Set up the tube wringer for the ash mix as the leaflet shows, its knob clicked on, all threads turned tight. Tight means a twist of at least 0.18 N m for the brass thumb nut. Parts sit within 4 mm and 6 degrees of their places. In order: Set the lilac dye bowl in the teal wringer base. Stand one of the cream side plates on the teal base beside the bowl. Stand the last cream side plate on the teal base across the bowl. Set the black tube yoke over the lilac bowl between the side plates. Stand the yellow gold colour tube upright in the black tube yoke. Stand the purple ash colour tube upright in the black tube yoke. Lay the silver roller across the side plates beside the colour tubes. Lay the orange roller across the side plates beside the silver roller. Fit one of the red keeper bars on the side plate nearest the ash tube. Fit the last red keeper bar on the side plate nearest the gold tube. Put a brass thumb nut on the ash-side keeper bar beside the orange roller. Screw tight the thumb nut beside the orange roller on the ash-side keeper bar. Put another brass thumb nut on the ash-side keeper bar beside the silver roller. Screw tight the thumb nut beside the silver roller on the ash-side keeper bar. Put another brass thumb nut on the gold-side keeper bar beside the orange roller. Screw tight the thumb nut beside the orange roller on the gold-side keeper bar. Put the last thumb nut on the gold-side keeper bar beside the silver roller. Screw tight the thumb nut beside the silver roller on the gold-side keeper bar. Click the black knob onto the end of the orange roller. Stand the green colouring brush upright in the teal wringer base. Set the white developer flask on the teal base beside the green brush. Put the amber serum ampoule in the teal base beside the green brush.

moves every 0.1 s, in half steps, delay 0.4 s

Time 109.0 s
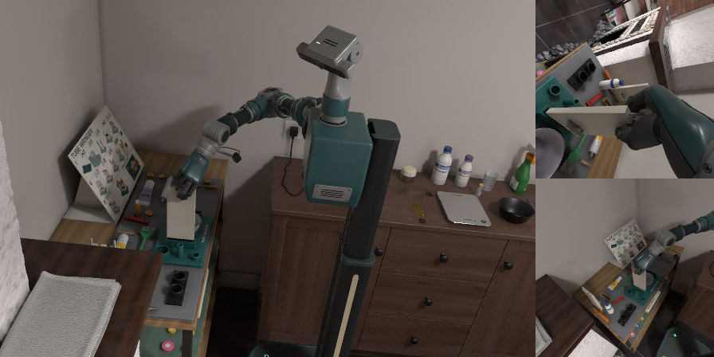C531 R456736606449586500496498400008t515537624i524560625m507560625r490543556l478542551e525692697

R504498498
R504498500
R506500499
R505504497
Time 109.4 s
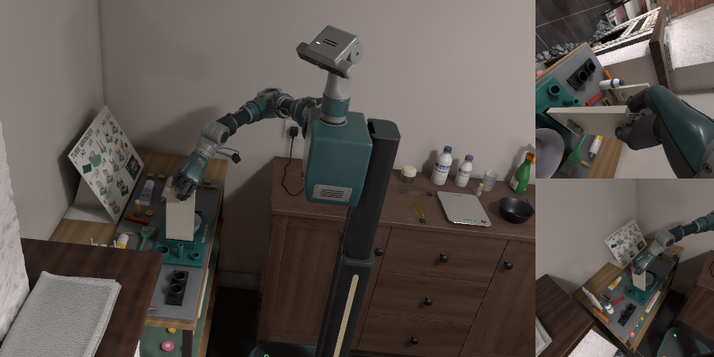C531 R456736606449586500496498400008t515537624i524560625m507560625r490543556l478542551e525692697

R504508498
R501510497
R503510496
R503510496
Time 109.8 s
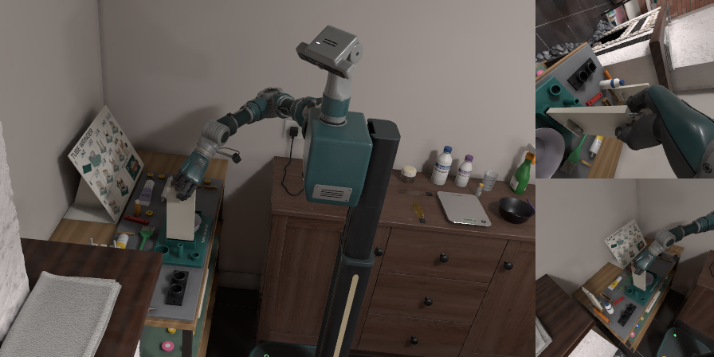C531 R456736606448586500496498400008t515537624i524560625m507560625r490543556l478542551e525692697

R504510498
R504510498
R504510498
R501510497
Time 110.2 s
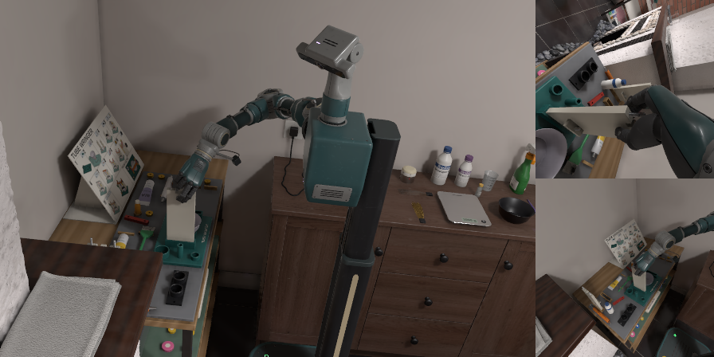C531 R456738606449586500496498400008t515537624i524560625m507560625r490543556l478542551e525693697

R501510497
R504510498
R504510498
R504508498
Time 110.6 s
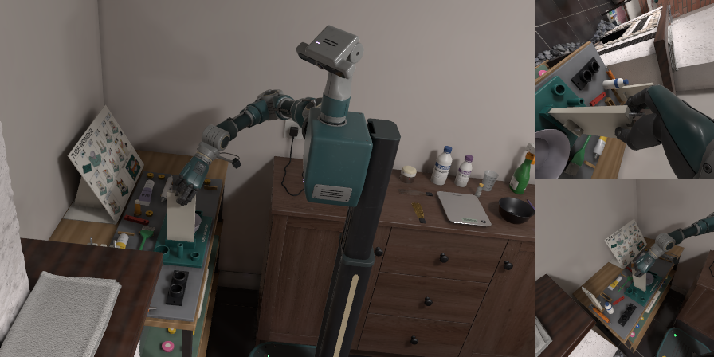C531 R456741606449586500496498400008t515537624i524560625m507560625r490543556l478542551e526694697

R503506496
hold
hold
hold
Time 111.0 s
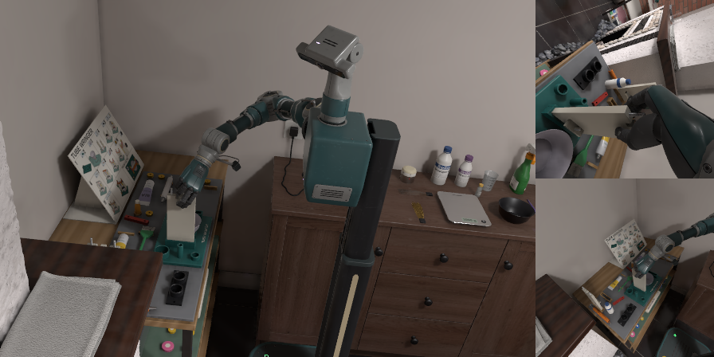C531 R456744606449586500496498400008t515537624i524560625m507560625r490543556l478542551e526695697

Rt502515495i498492498m499492497
Rt501504499i500498499m500498499
Rt500499500i500501500m500501500
Rt500499500i500501500
R501502497t500499500i500502500m500502500
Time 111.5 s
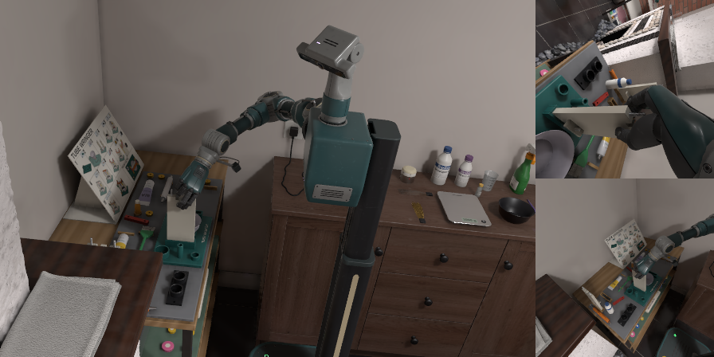C531 R457744606448586500496498400008t515537624i524560625m507560625r490543556l478542551e526695697

Rt500498500i500503500m500503500e498494501
Rt500493500i500506500m500506500r500499502l500499501
R502498499t500489500i500508500m500508500r500499504l500499504
Rm499506500l501498506
Rt500495500m499503500r500499506l500500504
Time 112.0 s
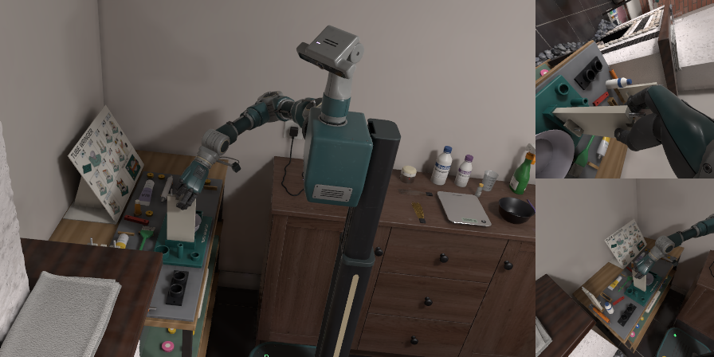C531 R456744606449586500496498400013t515534625i524562625m507562625r490543556l478542551e526695696

Rl500500503
Rr500499505l500500502
R501494497r500500502
R501478497r500500502l501500501
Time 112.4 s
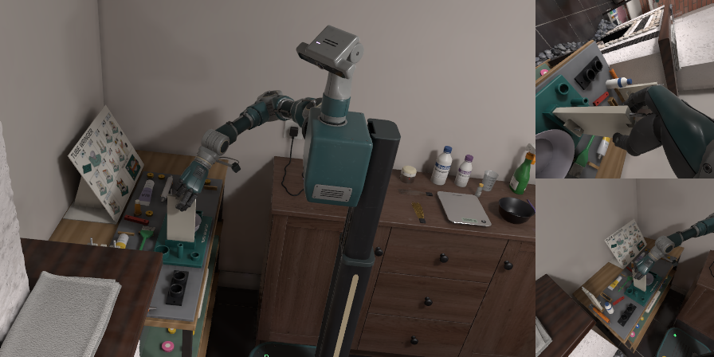C531 R456745606448586500496498400030t515525625i524570625m507570625r490541559l478540554e526694697

R502456495l501500501
R503432492
R495416482499502503500l500499501
R482418451497504504500
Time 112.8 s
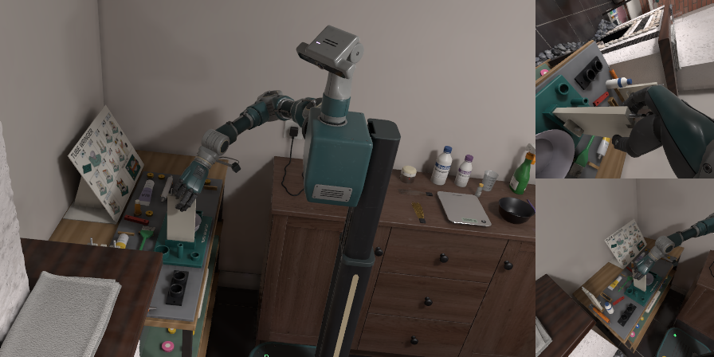C531 R456744606449586500496498400033t515523625i524571625m506571625r490540565l478540558e526694697

R465432421496506502500
R447456404496506502500
R434474401497504504500e408512421
R432486400
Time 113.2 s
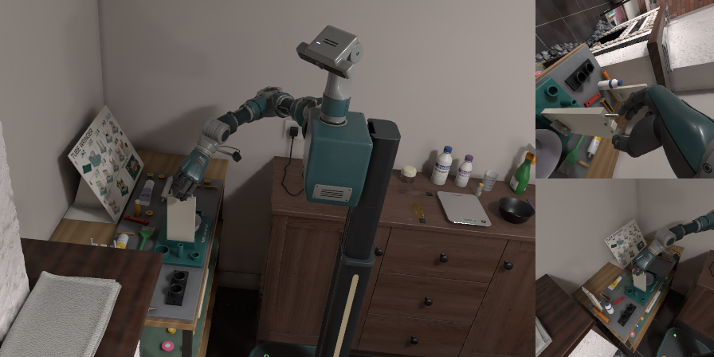C531 R456732605448585500496497400033t515523625i524571625m506571625r490540566l479540559e524691697

R432488400500500504500
R433494397500498504500
R434498397
R434504397502496504500
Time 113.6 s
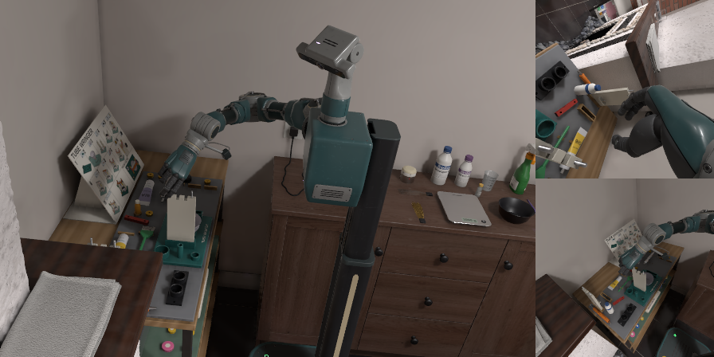C531 R445722587447585500492495400033t515523625i524571625m506571625r490540566l478539559e506693684

R435508398504492503500
R440516403505492502500
R447524413504494500500
R461540437504498498500
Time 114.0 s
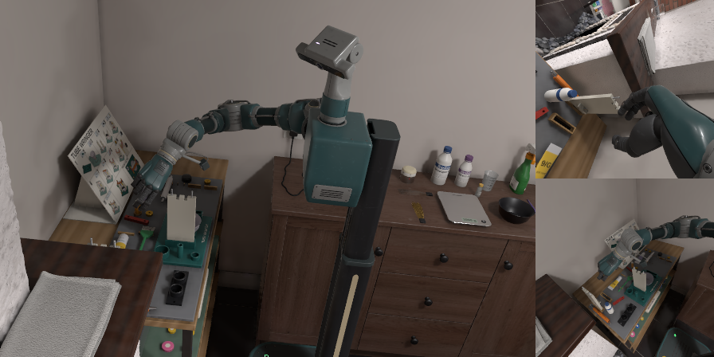C531 R430720566446584499493495400033t515523625i524571625m506571625r490540566l478539559e490694663

R477552463501502497500
R492552488501504497500
R501540502e503510496
R504522504e502504504
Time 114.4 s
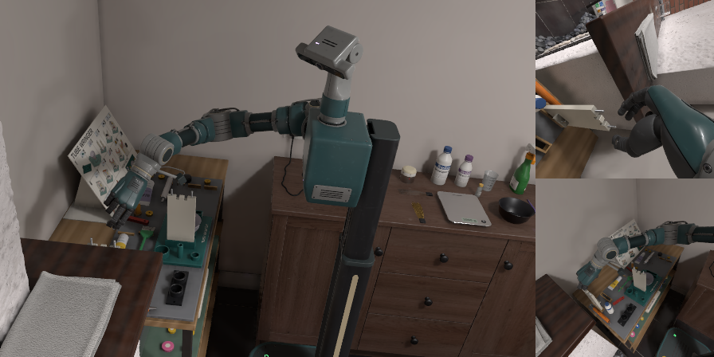C531 R417723546446584499498498400033t515523625i524571625m506571625r490540566l478539559e481693641

R504508503500500500500
hold
hold
hold
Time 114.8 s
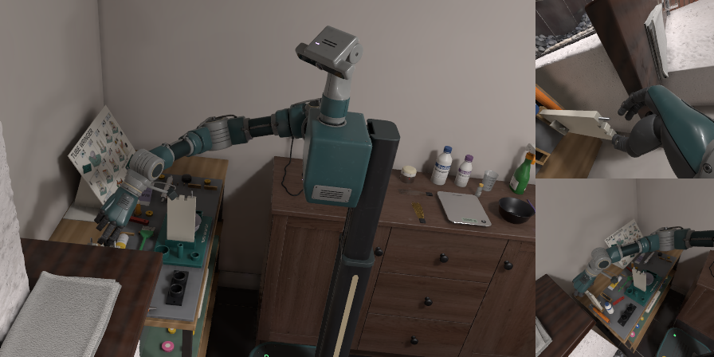C531 R414733542448585501496499400033t515523625i524571625m506571625r490540566l478539559e481695634

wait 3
R500518500
R497538499498500501500
R495550498
R492548497
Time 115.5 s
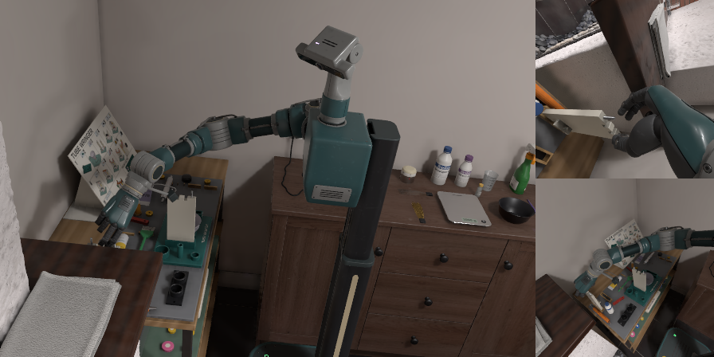C531 R414734542448585501496499400033t515523625i524571625m506571625r490540566l478539559e481696635

R492542497500500500500
R495534498
R499520498
hold
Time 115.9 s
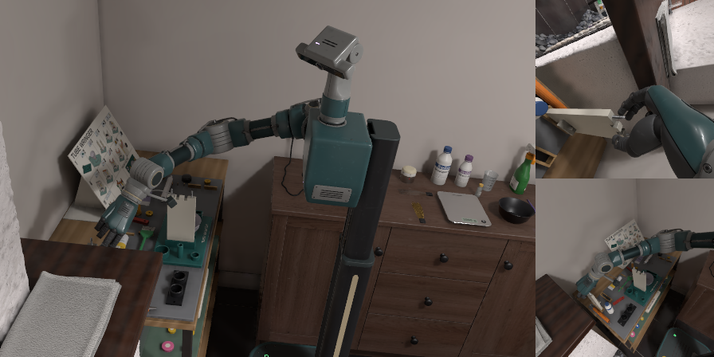C531 R413740542448585501496498400033t515523625i524571625m506571625r490540566l478539559e482699634

hold
Rt500504500i499497500m500497500
Rt500506500i499495500m500495500
Rt500506500i500495500m500495500
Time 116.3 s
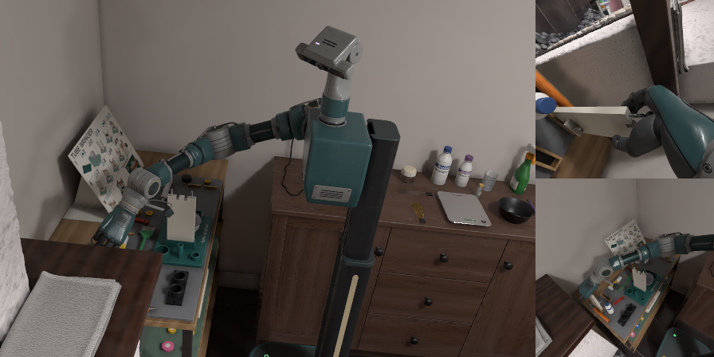C531 R411748542448585501496498400033t515523625i524571625m506571625r490540566l478539559e483702632

Rt500505500i500495500m500495500
Rt500505500i500495500m500495500
Rt500505500i500495500m500495500
Rt500505500i500495500m500495500
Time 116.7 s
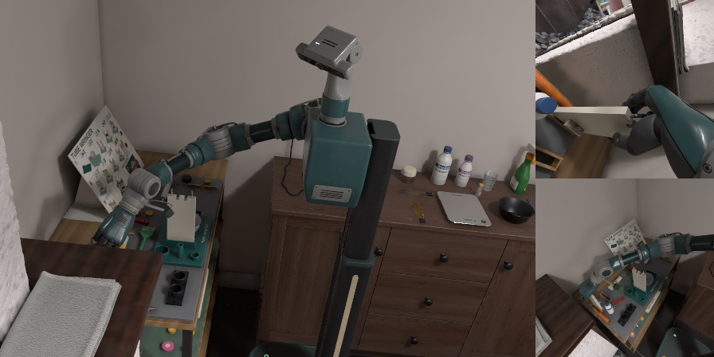C531 R411748542448585500496498400025t515527625i523567625m506567625r490540566l478539559e483702632

Rt500505500i500495500m500495500
Rt500501500m500499500
Rt501510497i499496498m500497498r500500499
Rt502519493i498493497m500493496r500500497l501500498
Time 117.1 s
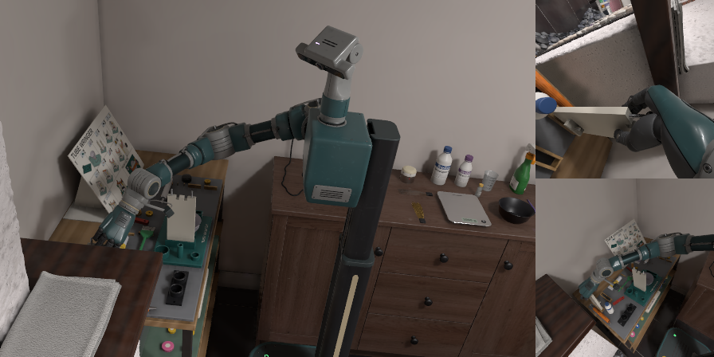C531 R411748542448585500496498400014t515532625i524562626m506562625r490540566l478539559e483702632

Rt502525490i498490496m499490495
R504496498t502523491i498489496r500500497l501501497
R504482498i498488496m499488495r500500497
R502466499r500500497l501500498
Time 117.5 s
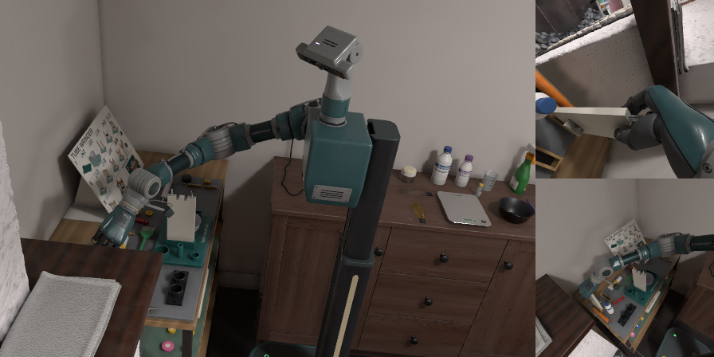C531 R411748542448585501496498400010t515534625i524559626m506560625r490540565l478539559e483702632

R502452499r500500497l500500498
R504452498
R504468496m499489495r500501497l500500498
R503486496
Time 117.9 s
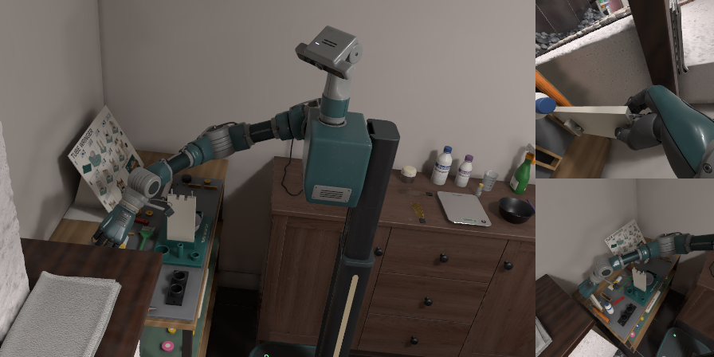C531 R411746542448585500496498400008t515536624i523559626m506559625r490540562l479540556e483702632

Rr500501498l500501498
hold
R504496503500502500500r499501499
R507478514500514500500
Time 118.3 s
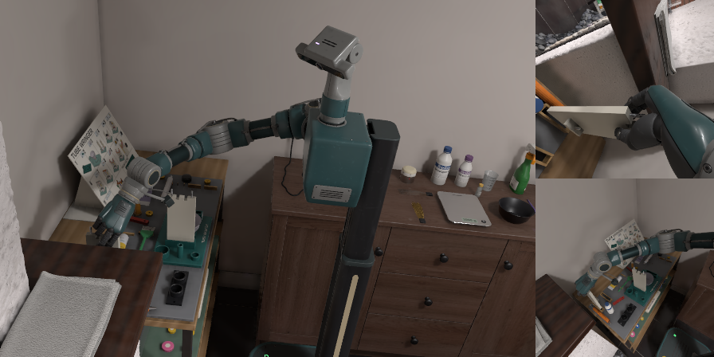C531 R412738542448585500496498400008t515536624i523559626m506559625r490541558l479540553e482698633

R513456529503530501500r499501499l500501499
R516432546503546501500
R520416557504558503500
R521404568504568503500
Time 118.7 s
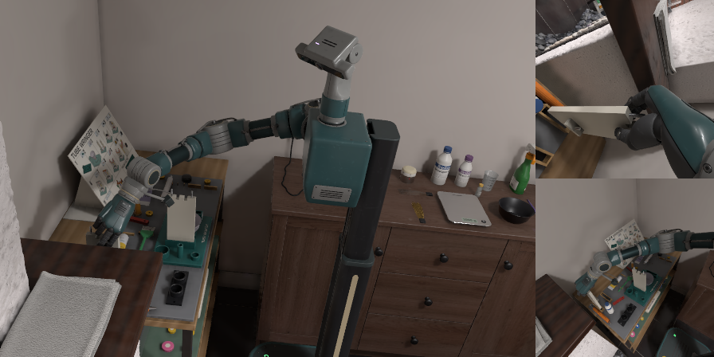C531 R412738543448585501494498400008t515536624i523559626m506559625r490542557l478541552e482698633

R524404573504572503500
R525412577505574502500e489454505
R528422578506574504500e488454499
R532434580507574505500
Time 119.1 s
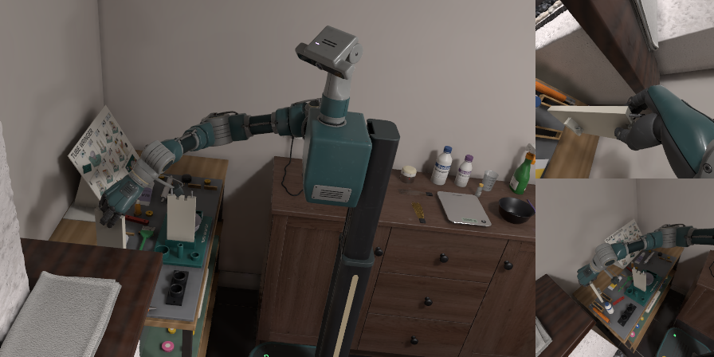C531 R415724554451585520461499408008t515536624i523559626m506559625r490542556l478542551e481694639

R533444584507574505500e491456496
R534452586508574503500t501522491r500501500e492444502
R535460588508574503500e494430510
R535472588508574503500
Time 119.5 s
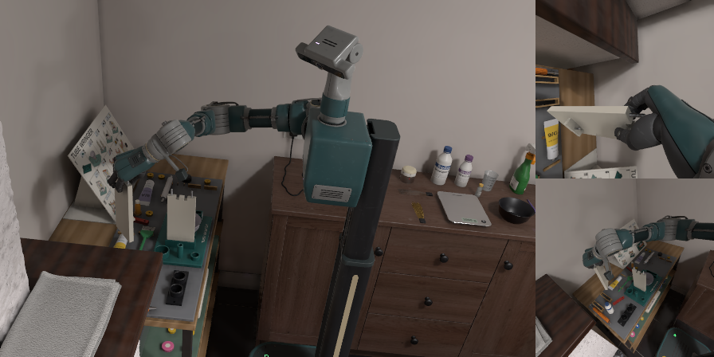C531 R421707571467583544420500440008t515536624i523559626m506559625r490542556l478542551e479686641

R535480592506574504500
R535492596504574504500e519344520
R535500601504576504500e527366513
R534512599502576504500e525408510
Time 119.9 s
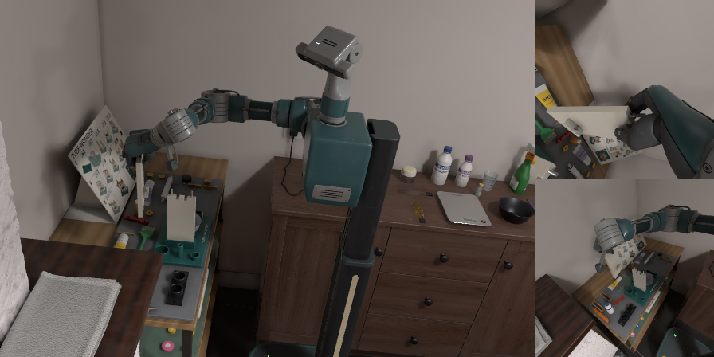C531 R429698590492581558401498488008t515536624i523559626m506559625r490543556l478542551e478676643

R534520599502576504500e522440513
R535534596500576504500e516470519
R540546592498574505500e513490525
R541562587496574504500e512492523
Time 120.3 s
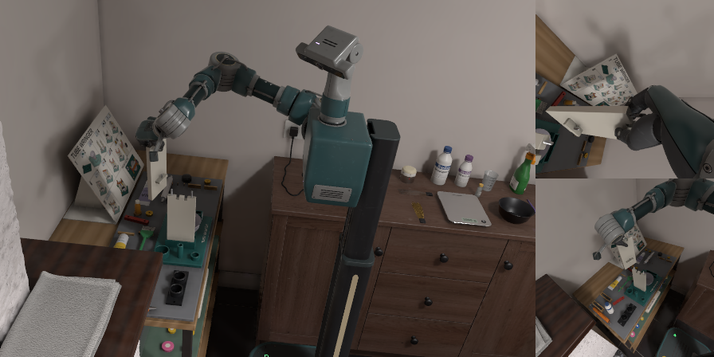C531 R437698610520580557408495540008t515536624i523559626m506559625r490543556l478542551e481648647

R544576579494572505500e508504525
R543584568492568506500e506528538
R542590557491562505500e504552547
R538582548491552505500t500522491e506554548
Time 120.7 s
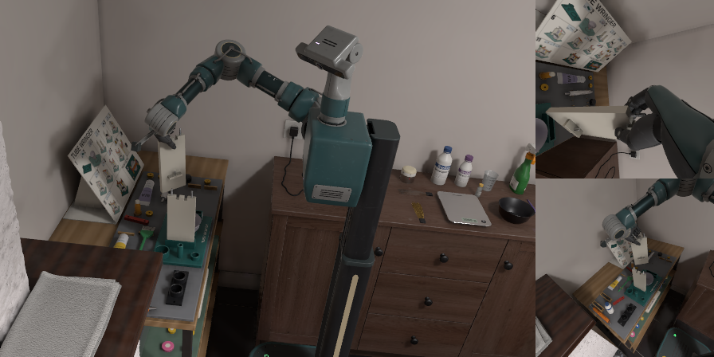C531 R445706629543582538442493581008t515536624i523559626m506559625r490543556l478542551e486640652

R531570538494542505500e510544542
R521554523496524504500e506532526
R512540510
R505520502500502500500
